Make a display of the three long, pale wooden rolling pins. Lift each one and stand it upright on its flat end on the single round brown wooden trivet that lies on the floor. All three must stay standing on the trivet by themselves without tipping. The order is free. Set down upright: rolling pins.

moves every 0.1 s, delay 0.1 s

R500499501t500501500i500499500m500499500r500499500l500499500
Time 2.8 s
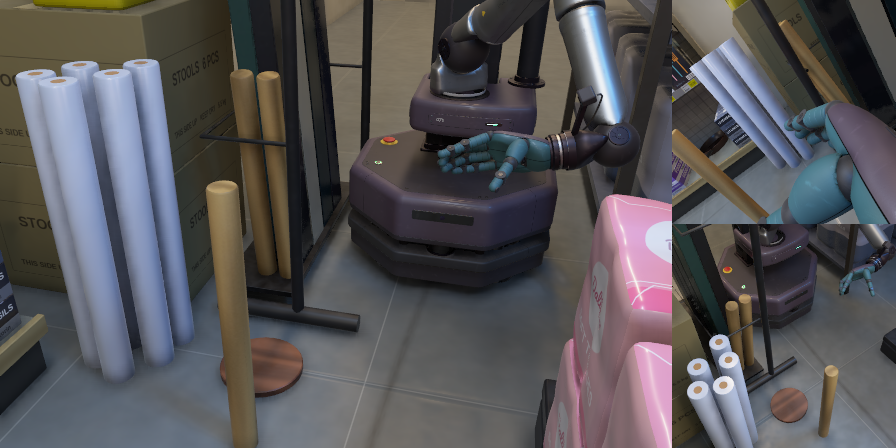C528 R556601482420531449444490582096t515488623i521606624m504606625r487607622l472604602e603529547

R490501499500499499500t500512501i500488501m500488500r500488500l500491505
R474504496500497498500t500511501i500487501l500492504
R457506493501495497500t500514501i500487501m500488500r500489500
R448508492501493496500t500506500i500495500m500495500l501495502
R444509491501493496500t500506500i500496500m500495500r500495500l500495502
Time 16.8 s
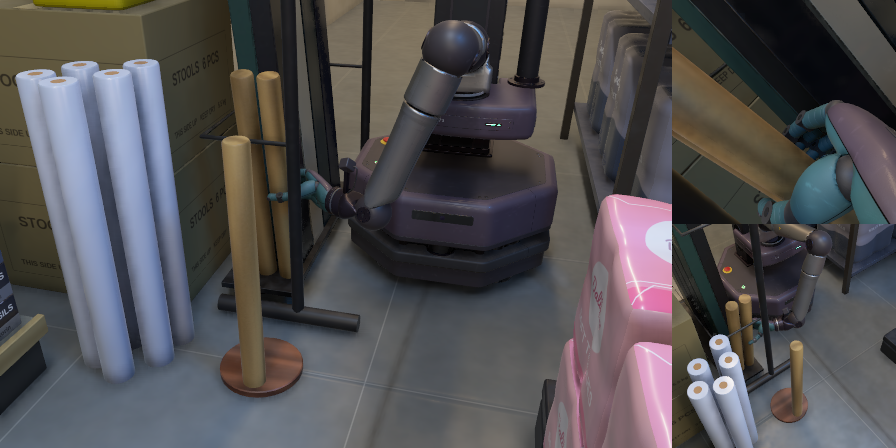C528 R468645558401515500498486599046t515516625i521577625m504577625r487578621l472580609e552563529

Rt500504500i500495500m500495500r500495500l500496500
Rt500504500i500495500m500495500r500495500l500496500
Rt500504500i500495500m500495500r500495500l500496500
Rt500505500i500495500m500495500r500495500l500496500
Rt500505500i500495500m500495500r500495500l500496500
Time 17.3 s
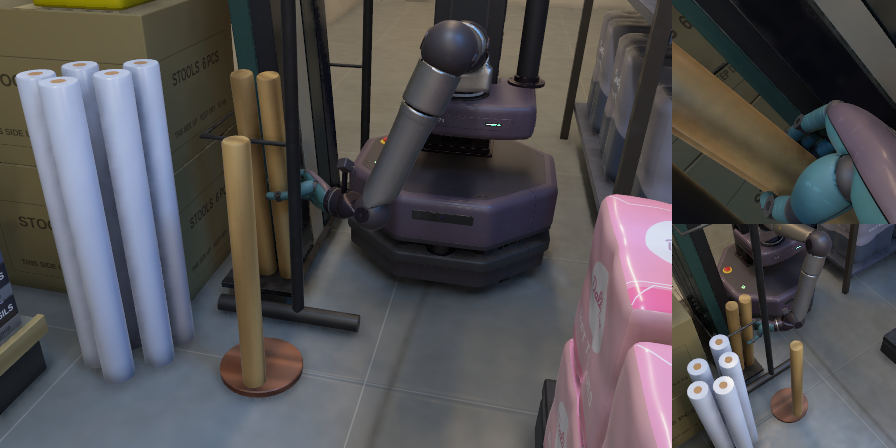C528 R467645558401515500498486599034t515521625i521570625m504570625r487571621l473575609e552563529

Rt500500499i500495500m500495500r501500500l500500499
Ri500495500m500495500r500501500l500501500
R500500500i500494500m500495500
Ri500493499m500495500
Rt500500501i500491499m500495500
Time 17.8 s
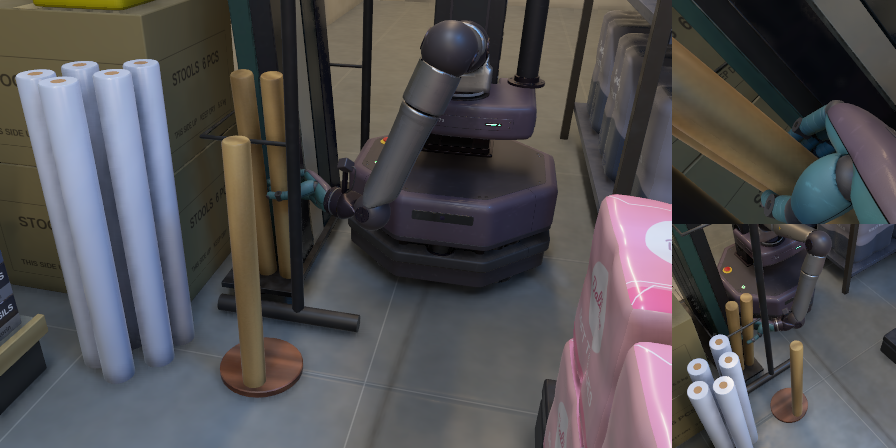C528 R468645558401515500498486599027t515522624i521566626m504562625r487569622l472574609e552563529

Ri500491499m500495500
Ri500499500m500495500
Rm500495500
Rt500503500i500498499m500499500
Rt501518496i499489497m500497498r500498499
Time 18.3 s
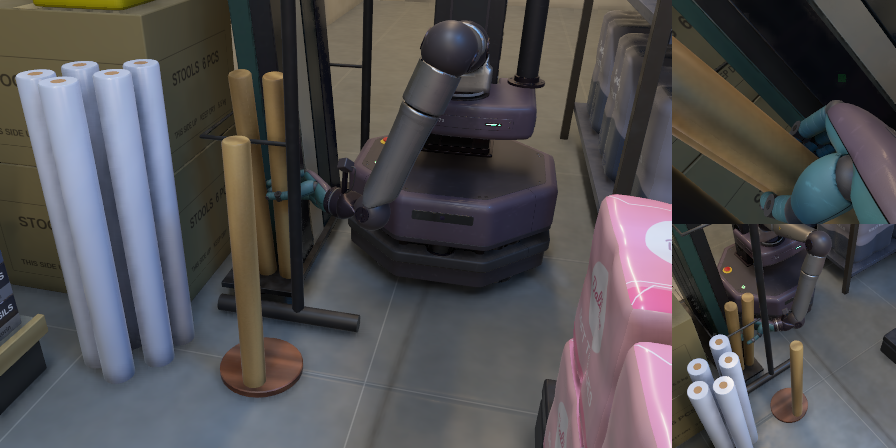C528 R468645558401515500498486599023t515521625i521561626m504555626r487570622l472574609e552563529

Rt503533489i499481493m500493496r501496499l500499500
Rt505543481i499475489m501489493r501494499l500498500
R503498501t505537484i499475489
R510494500499499500500t503525489i499478490m500495497r500496499l500498500
R517491499499497500500t502522491i501483493m500498500r500497499l500498500
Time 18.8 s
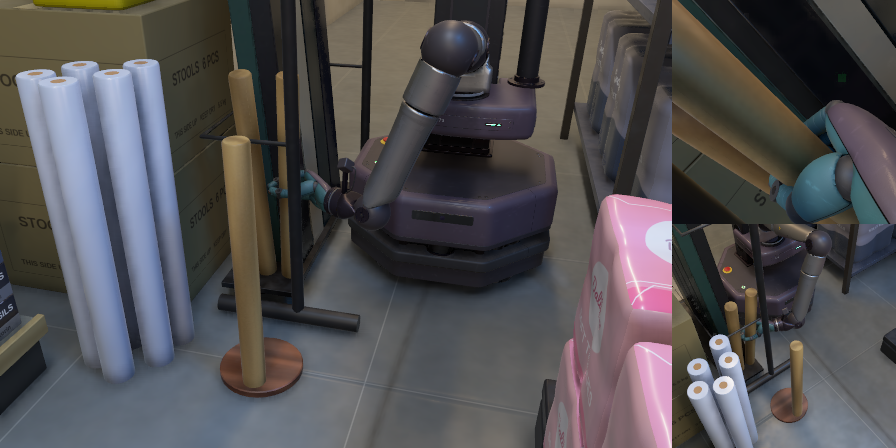C528 R468645558401515500498486599000t516539619i519553622m505546620r488564621l473573609e552563529

R523487497499496500500t503524490i500484494l500498500
R528485495498496500500t504526488m500498499r500498500l500498500e524481500
R534483492497496499500t505527488i499483493e529478501
R539483487497495499500i497484493m500497498
R540485480497494499500
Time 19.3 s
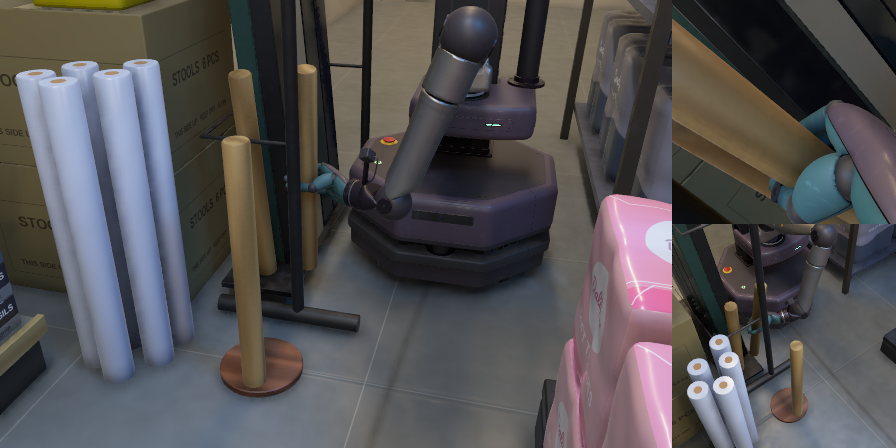C528 R481639555401515493491489599000t514536621i523551623m504546620r488560620l473572609e564554529

R537489470497494499500i497486494r500498500
R529494459497494499500
R518500451497494499500
R505504448497494499500
R492507449498494499500t506526488m500497498r500498500l500498500
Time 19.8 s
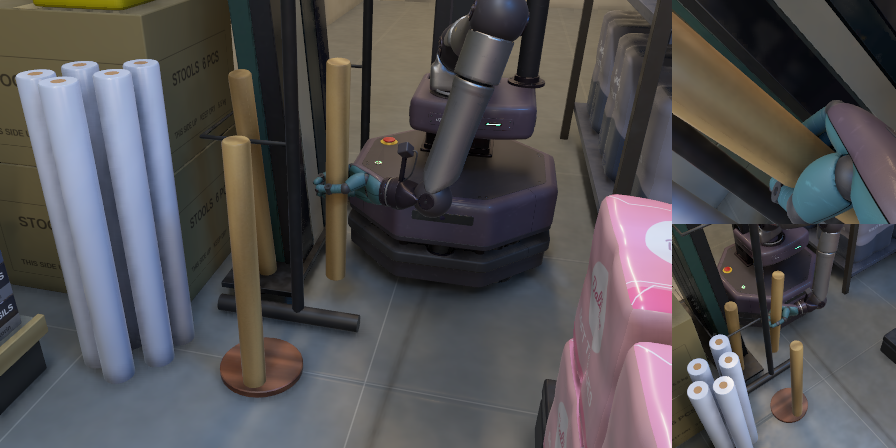C528 R494636538403515483482494598000t514536621i520552622m505545620r488558620l472571609e573550529

R481509450498492499500
R471511455498491499500
R464512461498490499500
R458512469498489499500t505526490r500498500l500498499
R453512476499487499500
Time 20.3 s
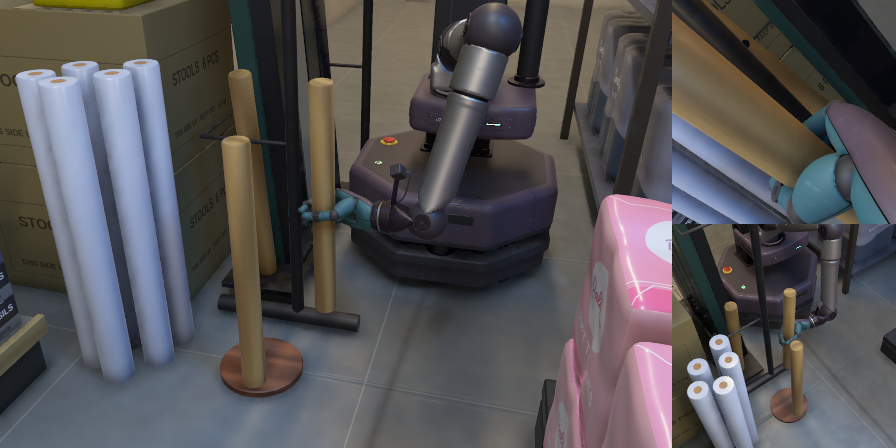C528 R483641516406515471470498595000t514536620i520552622m504544619r488557620l472570609e567559527

R451511483499487499500
R452511489499487499500i500484494m501497498r500498500e481518499
R455509494499488499500e484518499
R461508497499489498500i501485495l499499500
R470505499500492498500t505528488i503483493m500501501r500498499l500498500
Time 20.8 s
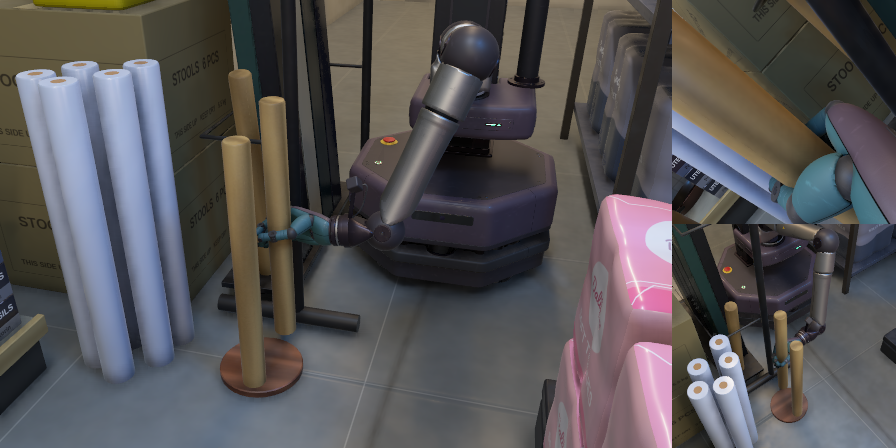C528 R462647509413514453452499588000t514535621i517553623m505544619r488554620l472568608e559567526

R483502500
hold
Rt505527488i500486494r500498500
hold
hold
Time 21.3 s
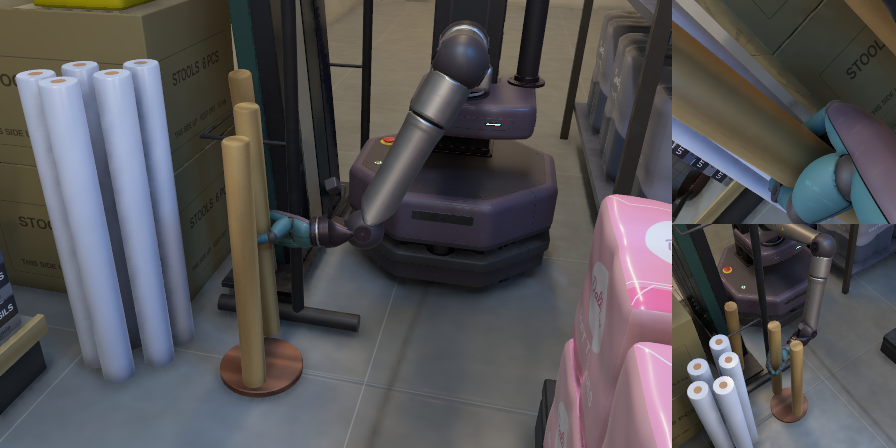C528 R456648508416515448448500585000t515536621i523550622m505545620r488552620l473569609e557569527

R491500495498500501500t504526489i495489496r500497499l500496500
R483502489496500502500
R477504486496500502500
R477506485496500502500i497485493r501497499
R480507487i498484492r500500501
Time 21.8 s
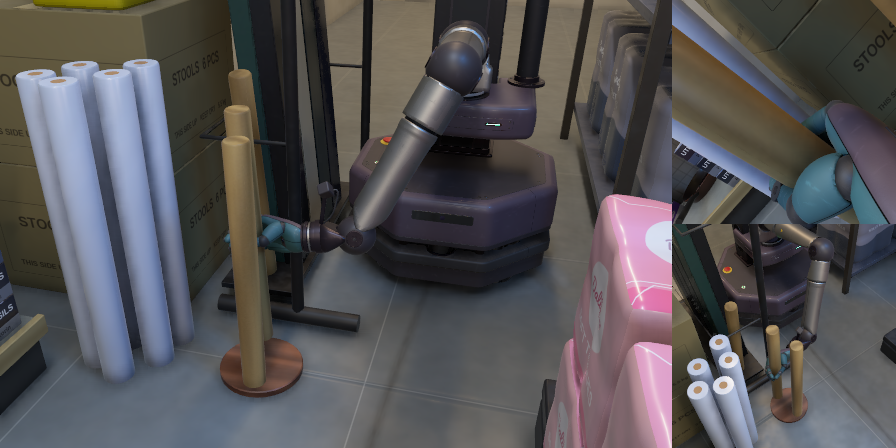C528 R450649504415510448448502585000t514536620i521552624m505545620r488550619l472567609e552574527

R484509489498500501500t506525490i498485493r500499500l500498500
R490509494i496489496r500498499
R495508496r501496498
R498504499t505527488i502486494r500500501
R500501500500499499500i502484492r500501501l500499500
